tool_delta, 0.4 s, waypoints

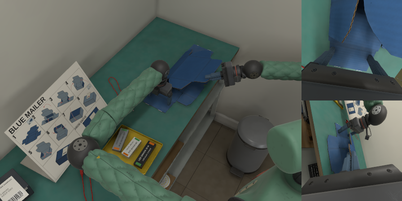R 285 1002 988, -94 33 5, -31 -93 22, 2. L 55 1112 950, 3 100 5, 84 0 -55, 100. Base. Camera 1127, 1 77 64, 100 -1 0

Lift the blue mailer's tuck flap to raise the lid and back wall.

R490570516529499515498 L500499516501501498501 B500500500
